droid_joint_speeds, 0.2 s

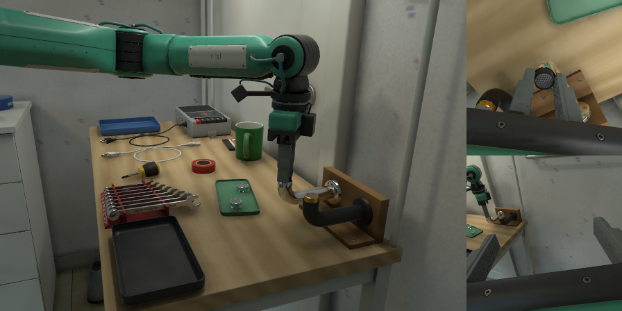R joints 37 22 -15 113 -99 60 -29, 613 -75 321, 40 91 -7, 92 -39 8, 110. L joints 54 75 -52 88 -98 93 -167, 541 590 100, -1 -1 -100, -7 100 -1, 23. Torso joints 596. Camera 718 -48 354, -38 87 -32, 91 41 1

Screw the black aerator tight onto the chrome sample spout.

[0.00, 0.00, 0.00, 0.00, 0.00, 0.00, 0.00, 0.00, 0.01, -0.02, -0.01, -0.01, -0.02, 0.04, 0.00, 1.00, 0.000]
